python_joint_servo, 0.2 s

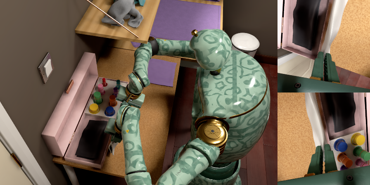R joints 104 -1 -77 97 116 -125 47, 479 91 149, 29 7 -95, 96 1 29, 6. L joints 99 62 -69 130 119 -113 13, 480 244 148, 31 -6 -95, -95 -1 -31, 4. Torso joints 190. Base. Camera 275 775 1113, 13 -63 -76, -98 -22 2
right.servo_j([1.814, -0.022, -1.348, 1.690, 2.024, -2.185, 0.816])
right.gripper.move(0.006)
left.servo_j([1.729, 1.089, -1.213, 2.277, 2.082, -1.981, 0.234])
left.gripper.move(0.004)
torso.move(0.190)
base.move(0.000, 0.000, 0.000)

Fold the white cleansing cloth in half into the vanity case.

right.servo_j([1.773, -0.071, -1.318, 1.565, 1.898, -2.173, 0.699])
right.gripper.move(0.007)
left.servo_j([1.681, 1.087, -1.179, 2.185, 1.997, -1.939, 0.112])
left.gripper.move(0.001)
